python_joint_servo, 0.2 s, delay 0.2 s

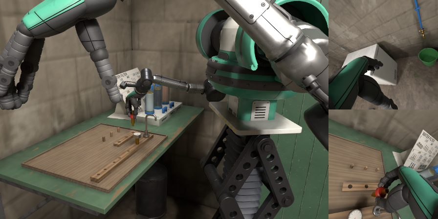R joints -16 33 8 124 0 -93 67, 353 -414 150, 1 1 -100, 48 -88 0, 22, tips 15 26 124, 24 62 126, 7 63 125, -10 41 57, -21 41 52. L joints 21 70 16 112 72 -96 15, 418 426 462, 0 0 -100, -100 0 0, 96, tips 15 12 123, 21 -106 124, 4 -106 125, -13 -107 122, -28 -104 102. Torso joints 433. Base. Camera 332 748 542, -11 -95 -30, -99 11 1
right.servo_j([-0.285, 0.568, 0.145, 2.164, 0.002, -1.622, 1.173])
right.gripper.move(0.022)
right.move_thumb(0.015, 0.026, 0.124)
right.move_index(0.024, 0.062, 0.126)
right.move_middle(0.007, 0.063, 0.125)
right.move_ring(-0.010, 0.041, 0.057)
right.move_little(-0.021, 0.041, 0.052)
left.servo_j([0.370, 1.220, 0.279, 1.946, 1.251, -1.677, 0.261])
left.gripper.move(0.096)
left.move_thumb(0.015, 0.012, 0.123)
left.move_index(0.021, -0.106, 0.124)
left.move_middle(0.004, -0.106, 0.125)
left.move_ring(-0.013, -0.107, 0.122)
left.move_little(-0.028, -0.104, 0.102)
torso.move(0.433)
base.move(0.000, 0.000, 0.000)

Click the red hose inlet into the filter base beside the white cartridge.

right.servo_j([-0.331, 0.569, 0.348, 2.019, 0.016, -1.605, 1.245])
right.gripper.move(0.007)
right.move_thumb(0.017, 0.051, 0.117)
right.move_index(0.022, 0.049, 0.122)
right.move_middle(0.006, 0.052, 0.120)
right.move_ring(-0.010, 0.042, 0.056)
right.move_little(-0.021, 0.042, 0.051)
left.servo_j([0.367, 1.219, 0.281, 1.947, 1.249, -1.677, 0.260])
